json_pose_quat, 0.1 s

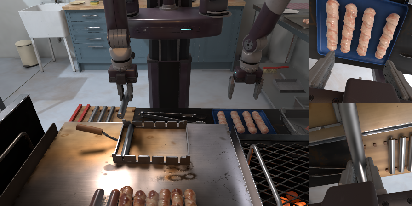R 337 -154 194, -2 0 -100, 0 -100 0, 23. L 229 310 136, 0 0 -100, 1 -100 0, 94. Base. Camera 1025 13 625, -83 -8 -55, -7 100 -3
{"right": {"position": [0.337, -0.154, 0.194], "rotation": [0.001, 1.000, 0.000, -0.008], "gripper": 0.023}, "left": {"position": [0.229, 0.310, 0.136], "rotation": [0.001, 1.000, 0.005, -0.002], "gripper": 0.094}, "base": [0.000, 0.000, 0.000]}

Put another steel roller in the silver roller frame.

{"right": {"position": [0.383, -0.129, 0.189], "rotation": [-0.001, 1.000, 0.001, -0.005], "gripper": 0.000}}
